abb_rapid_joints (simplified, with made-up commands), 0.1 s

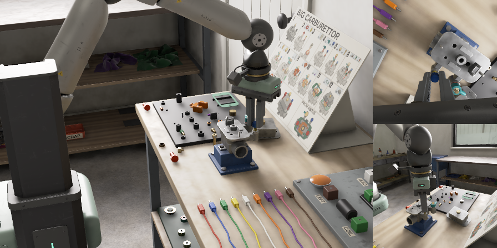R joints 78 26 -20 95 10 61 130, 13 -525 971, 0 0 -100, 78 63 0, 14. Torso joints 463. Camera -1285 -23 1649, 87 -22 -44, -26 -96 -3
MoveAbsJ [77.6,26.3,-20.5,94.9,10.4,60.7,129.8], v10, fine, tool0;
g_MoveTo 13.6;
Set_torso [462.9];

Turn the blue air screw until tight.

MoveAbsJ [75.7,26.6,-23.1,94.9,11.7,61.0,139.8], v150, fine, tool0;
g_MoveTo 8.3;
